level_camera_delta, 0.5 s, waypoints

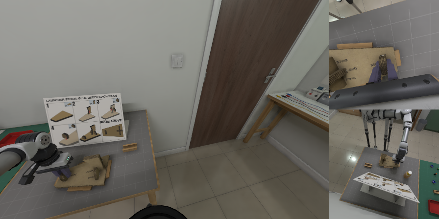R -461 548 228, 2 100 -8, -97 0 -23, 16. Base. Camera 584, 0 60 80, 100 0 0

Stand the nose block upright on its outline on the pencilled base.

R500503500500500500528 B500500500
